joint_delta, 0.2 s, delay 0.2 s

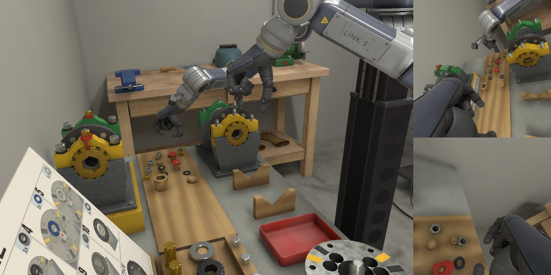R joints 32 51 -73 84 11 -95 81, 568 -210 72, 1 -1 -100, 72 -69 1, 21, tips 16 22 107, 17 72 107, 6 43 74, -10 40 66, -21 39 59. L joints 63 81 -62 104 100 -85 -20, 438 202 291, 0 0 -100, -50 86 0, 28, tips 15 -17 124, 15 -76 125, 6 -44 74, -10 -40 66, -21 -39 60. Torso joints 637. Base. Camera 720 835 505, -25 -89 -39, -96 29 -5

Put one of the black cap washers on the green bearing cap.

R444495526452481457580501t500500500i500500500m500500500r500500500l500500500 L500499500500500500500499t500500500i500501500m500500500l501500500 B500500500
